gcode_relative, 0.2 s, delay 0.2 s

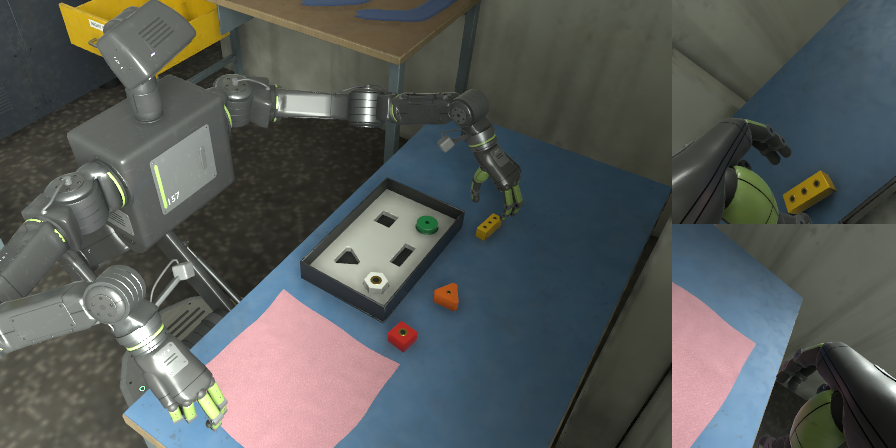R 490 -368 141, 0 0 -100, 100 -5 0, 57, tips 15 11 124, 24 82 125, 6 83 125, -10 40 66, -22 39 59. L 643 370 83, -1 0 -100, -99 15 1, 61, tips 15 -9 124, 24 -84 125, 6 -85 125, -10 -41 65, -22 -39 59. Base. Camera 945 -642 983, -42 59 -69, 82 58 0

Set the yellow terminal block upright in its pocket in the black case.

T1 G91 G1 X0.0 Y0.0 Z0.0 A0.0 B0.0 C0.0 S56.9
T2 G91 G1 X-0.2 Y0.1 Z0.3 A0.0 B0.0 C0.0 S60.7
